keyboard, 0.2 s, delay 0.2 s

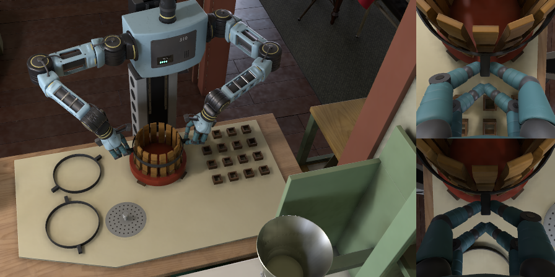R -213 1471 1177, 40 91 11, 27 0 -96, 6, tips 18 -11 129, 19 11 130, -19 4 129, -19 -5 129. L 39 1472 1251, -41 91 -11, -28 0 96, 6, tips 19 10 129, 19 -12 130, -19 -6 130, -19 3 130. Base. Camera 2455, 5 76 65, 100 -7 0

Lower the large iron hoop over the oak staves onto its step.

R> f1 s1 x6 index -1 0 -1 L> a1 f1 x6
